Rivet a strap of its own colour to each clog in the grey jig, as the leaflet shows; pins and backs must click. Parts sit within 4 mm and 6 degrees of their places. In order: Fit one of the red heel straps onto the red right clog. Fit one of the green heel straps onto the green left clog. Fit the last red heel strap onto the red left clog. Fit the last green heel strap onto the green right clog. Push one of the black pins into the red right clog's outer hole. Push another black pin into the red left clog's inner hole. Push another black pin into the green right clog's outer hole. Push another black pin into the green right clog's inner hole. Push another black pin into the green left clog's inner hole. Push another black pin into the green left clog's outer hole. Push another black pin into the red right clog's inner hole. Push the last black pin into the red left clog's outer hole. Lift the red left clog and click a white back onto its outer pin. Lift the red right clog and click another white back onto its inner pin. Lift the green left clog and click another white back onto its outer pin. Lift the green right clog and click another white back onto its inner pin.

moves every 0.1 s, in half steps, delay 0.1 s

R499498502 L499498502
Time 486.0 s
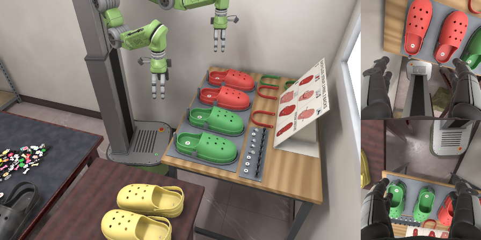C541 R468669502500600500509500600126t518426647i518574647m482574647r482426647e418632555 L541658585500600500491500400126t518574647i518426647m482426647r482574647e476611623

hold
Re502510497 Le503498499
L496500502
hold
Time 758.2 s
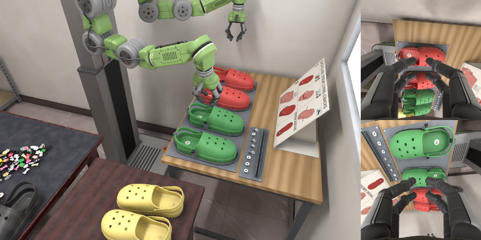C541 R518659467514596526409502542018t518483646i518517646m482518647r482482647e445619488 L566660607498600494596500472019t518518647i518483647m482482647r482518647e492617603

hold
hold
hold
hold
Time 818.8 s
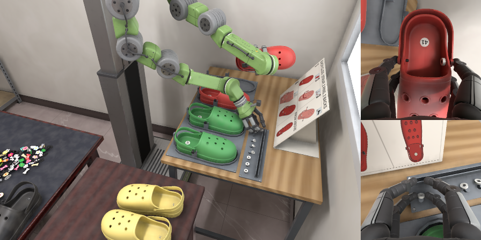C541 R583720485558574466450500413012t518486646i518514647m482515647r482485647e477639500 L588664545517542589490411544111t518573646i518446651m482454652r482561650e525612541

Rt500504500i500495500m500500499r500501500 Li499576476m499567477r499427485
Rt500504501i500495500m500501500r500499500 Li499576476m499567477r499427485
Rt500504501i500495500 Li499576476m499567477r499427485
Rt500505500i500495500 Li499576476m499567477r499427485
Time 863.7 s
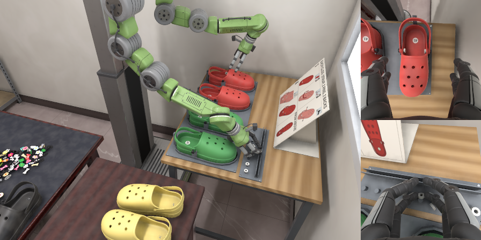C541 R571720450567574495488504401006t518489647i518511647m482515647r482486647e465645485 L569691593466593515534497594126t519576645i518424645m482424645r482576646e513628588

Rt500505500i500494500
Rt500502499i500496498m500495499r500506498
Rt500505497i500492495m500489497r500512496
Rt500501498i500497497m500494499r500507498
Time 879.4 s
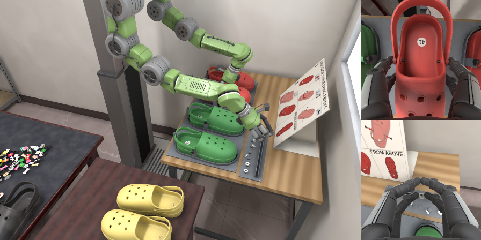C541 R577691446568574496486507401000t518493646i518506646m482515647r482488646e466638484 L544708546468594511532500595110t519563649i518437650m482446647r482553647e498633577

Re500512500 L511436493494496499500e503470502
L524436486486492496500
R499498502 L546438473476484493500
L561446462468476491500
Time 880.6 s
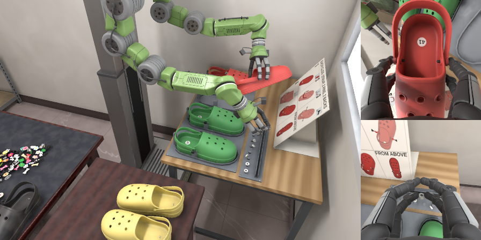C541 R573686452567574490480505402000t518493646i518506646m482515647r482488646e462639488 L584671518501574432489567573110t519563649i518437650m482446647r482553647e508627581

R457416591500518493500 L565458471449468489500
R462410594504514489500 L556466479458474489500
R471410599509508480500 L540478486468480491500
R480418606512502475500 L526488492478488494500
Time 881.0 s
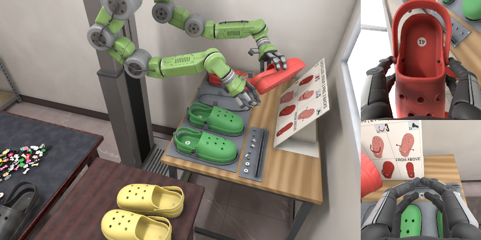C541 R565668471570569483469508405000t518493646i518506646m482515647r482488646e447636496 L598662512521546414482588543110t519563649i518437650m482446647r482553647e509632582

R490432614515496470500 L509494496489494498500
R501450618520492465500
R515470615520488465500 L497500501
R526488603518486469500
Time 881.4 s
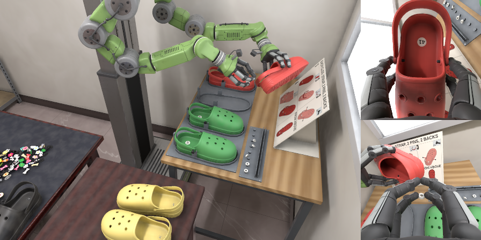C541 R564655495584553492475526407000t518493646i518506646m482515647r482488646e436635497 L600661511525540412481591536110t519563649i518437650m482446647r482553647e509633582

R538502578516488477500
R547512550512492484500
R555516525506494490500
R559518506
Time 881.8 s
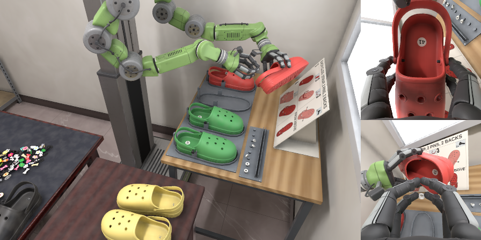C541 R573655510592540502486538408000t518493646i518506646m482515647r482488646e439639496 L601661511525540412481591536110t519563649i518437650m482446647r482553647e509633582

R555516497
R546514496
R533510496
R518504497
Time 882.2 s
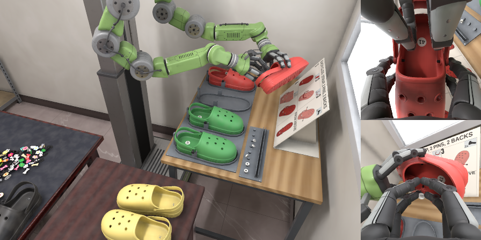C541 R585659510592539504487538408000t518493646i518506646m482515647r482488646e450640498 L601661511525540412481591536110t519563649i518437650m482446647r482553647e509633582

R508500498
hold
hold
hold
hold
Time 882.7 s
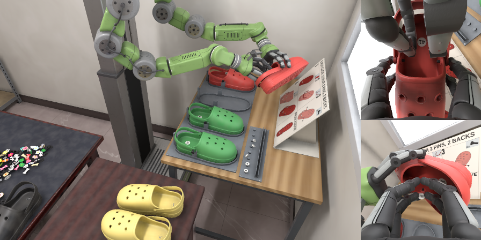C541 R587659510592539504487538408000t518493646i518506646m482514647r482488646e453640498 L600661511525540412482591536110t519563649i518437650m482446647r482553647e509633582

hold
Li500575485
hold
hold
hold
hold
hold
Li500575486
hold
hold
Lm500576470
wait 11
R505502499
R513506498
R520508498
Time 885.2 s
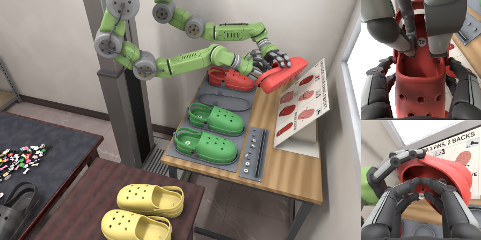C541 R588660510592539504487538408000t518493646i518506646m482514647r482488646e453640498 L600661511525540412482591536110t519563649i518437650m482446647r482553647e509633582

R523508497501502498500
R520506498
R517506498
R514504499
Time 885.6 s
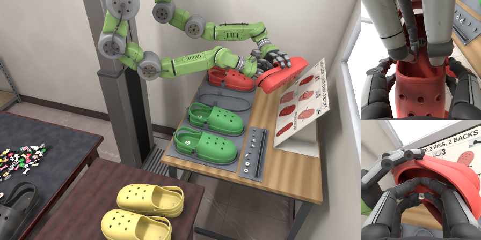C541 R592662509592539503487538409000t518493646i518506646m482514647r482488646e458641499 L601661511525540412481591536110t519563649i518437650m482446647r482553647e509633582

R509504501
R503504499
R500504500
R499504502
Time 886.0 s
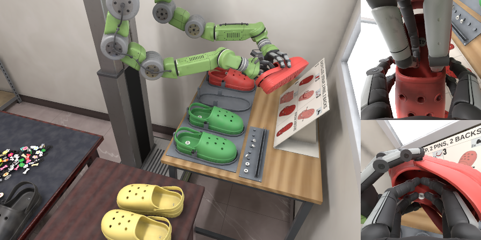C541 R595663509592539503487538409000t518493646i518506646m482514647r482488646e460641499 L601661511525540412481591536110t519563649i518437650m482446647r482553647e509633582

R498502503
R496502502
hold
Li500574486
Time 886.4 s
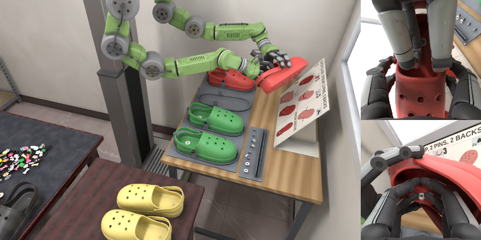C541 R595664509592538503487538409000t518493646i518506646m482514647r482488646e460641499 L601661511525540412481591536110t519563649i518437650m482446647r482553647e509633582

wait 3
R497500501
hold
Rt500499500i500501500m500497499r500503499
Rt500493501i500507501m500501500r500498500
Rt500490501i500511501m500503500r500495500
Rm500503500r500495500
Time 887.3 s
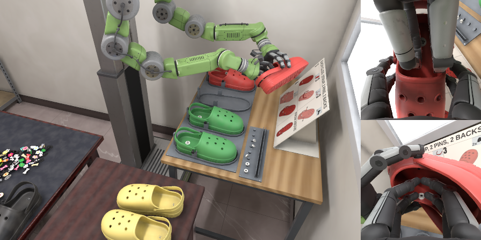C541 R595664510592538503487538409001t518491646i518508646m482515647r482487646e460641499 L600661511525540412482591536110t519563649i518437650m482446647r482553647e509633582

Rt500495500m500503500r500494500
Ri500506501m500501500r500494501
Ri500506501r500493502
Ri500507501r500493502
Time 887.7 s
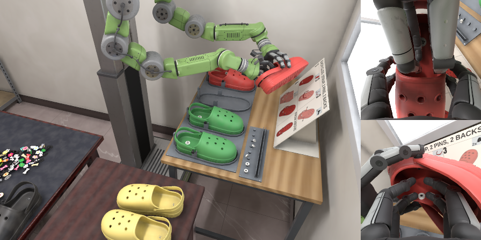C541 R595664510592538503487538409015t518483647i518513646m482518647r482486645e460641499 L601661511525540412482591536110t519563649i518437650m482446647r482553647e509633582

Ri500508501r500492502 Lt500450497
R498500499r500492502 L498496499498500499500
Ri500509502r500491502
hold
R500498496i500509502r500492502
R501494494i500509502r500491502
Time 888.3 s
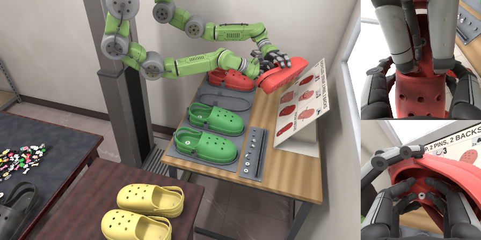C541 R595664509592538503487538409017t518482647i518515646m482518647r482484646e460641499 L601661511526540412482592536110t519563649i518437650m482446647r482553647e509633582

R501490494i500510502
R501488494 L495498501
R501490494i500511502
Lt500450497
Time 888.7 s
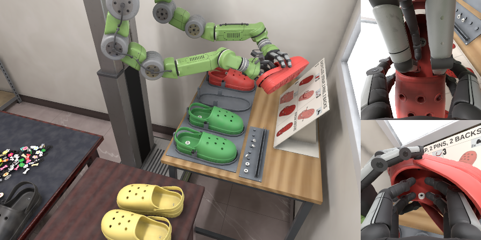C541 R595663509592539503487538408017t518482647i518515646m482518647r482481647e461640499 L601661511526539412482592536110t519563649i518437650m482446647r482553647e509633582

Ri500511503r500495502 Lr500426471
Rt500503500i500504502m500497500r500500501
R502494497t500505500i500498501m500494500r500505500
Rt500505500i500496500r500507499
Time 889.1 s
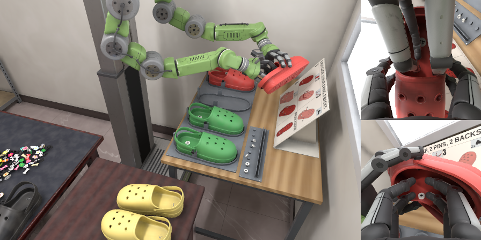C541 R595663509592539503487538408017t518483647i518516646m482517647r482480647e460640499 L601661510526539412482592536110t519563649i518437650m482446647r482553647e509633582

Rt500505500i500495500m500494500r500507499
Rt500505500i500496500m500494500r500506499
Rt500505500i500496501m500494500r500506500
Rt500505500i500496500m500494500r500505500 Li500574487
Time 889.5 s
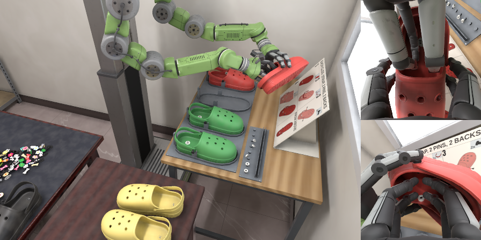C541 R596662508592539503487538409005t518489647i518510646m482511647r482487647e461640499 L601661511526539412482592536110t519563649i518437649m482446647r482553647e509633582

Rt500505500i500495500m500495500r500505500
Rr500505500
R496502502t500503499i500495498m500495498r500505498
R496506502t500505498i500492497m500493497r500507497
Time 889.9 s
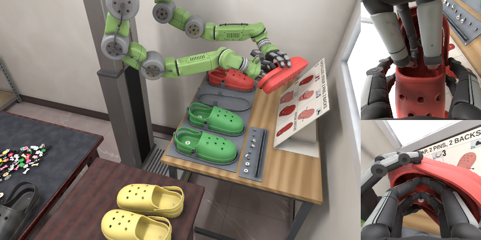C541 R596662508592539503487538409000t518494647i518507647m482506648r482492647e461640499 L601661511525539412482592536110t519563649i518437649m482446647r482553647e509633582

R495508504i500493497 L498494499t500450497
R495506504i500493497 L499490497
R495508504 L499486497i500573487
R494512503t500504498 L500484496
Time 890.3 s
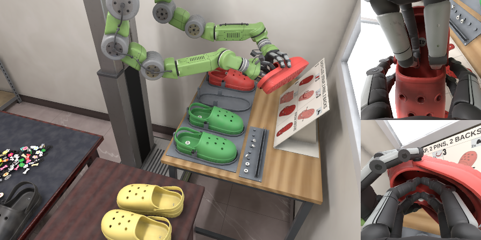C541 R596663509592538503487538409000t518495647i518507647m482505647r482494646e461641499 L601661511525540412482591536110t518563649i518437650m482447647r482553647e509633582

R492516502r500504498 L503482495
R491520504m500495497r500503498 L503480495r500425471
R491522504i500494497 L503476495
R490526506t500503498m500497498r500502499 L504472493m500575471r500425472
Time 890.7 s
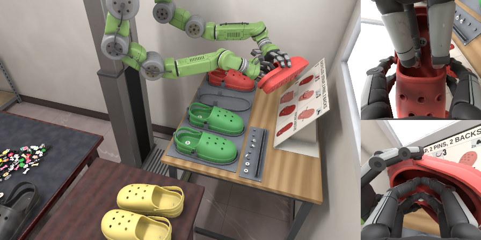C541 R596663509593537503487539409000t518494647i518507647m482504647r482494646e460641499 L601661511525541412482591537110t518564648i518438650m482447647r482554647e509633582

R488528505r500502499 L505470491t500445497i500578483m500571472r500426473
R486532504m500498499r500502499 L507468492497498498500t500445497i500577482r500426473
R485536505i500495498r500501499 L508466491
R485538505m500499498 L508464491i500575481
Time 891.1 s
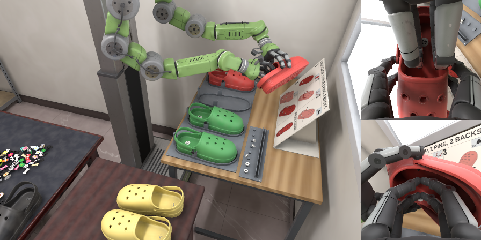C541 R596664509593536503488539409000t518494647i518506646m482504646r482492646e460641499 L601660511525541412482591538110t518568647i518442651m482451648r482558646e510632582

R485540505 L508462491t500441499
R485540505m500499499r500502499 L508460491t500440500
R485540505t500503498 Li500571480m500563472
Lr500418476
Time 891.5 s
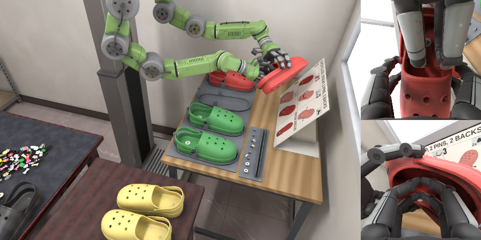C541 R595665509593536503488540409000t518494646i518506647m482504645r482492645e460642499 L601659510525542413482591538111t518574644i518448652m482457648r482564644e510632582

Ri500496498 Lt500437502
Rm500500499r500502499 Lr500417477
Rt500503499
Lr500417477
R486532504
R487524502m500500501r500501500
R491514499 L508464493
